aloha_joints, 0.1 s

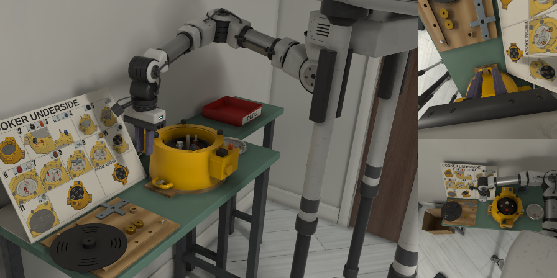R joints -8 104 -99 105 -79 77 6, 490 427 912, 0 1 -100, 96 27 1, 23. Torso joints 642. Base. Camera -462 1044 1447, 68 -61 -41, -65 -76 4
[-0.136, 1.814, -1.727, 1.839, -1.380, 1.351, 0.097, 0.21, 0.642, 0.000, 0.000, 0.000]

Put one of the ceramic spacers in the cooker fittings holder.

[0.033, 1.848, -1.692, 1.995, -1.361, 1.350, 0.082, 0.21, 0.642, 0.000, 0.000, 0.000]
